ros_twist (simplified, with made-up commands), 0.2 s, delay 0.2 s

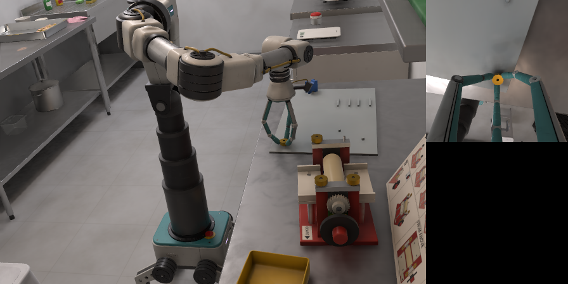R 429 -163 28, 0 0 -100, -32 -95 0, 21, tips 0 -16 199, 16 9 199, -15 9 199. Base. Camera 590 -1459 727, -26 85 -46, 97 22 -13

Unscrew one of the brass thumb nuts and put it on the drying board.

twist: {linear: {x: 0.002, y: -0.004, z: 0.001}, angular: {x: -0.03, y: -0.03, z: 0.04}}
gripper: {position: 0.023}
thumb: {thumb_x: 0.000, thumb_y: -0.029, thumb_z: 0.006}
index: {index_x: 0.044, index_y: 0.020, index_z: 0.013}
middle: {middle_x: -0.048, middle_y: 0.026, middle_z: 0.015}
cmd_vel: {linear: {x: 0.000, y: 0.000}, angular: {z: 0.00}}
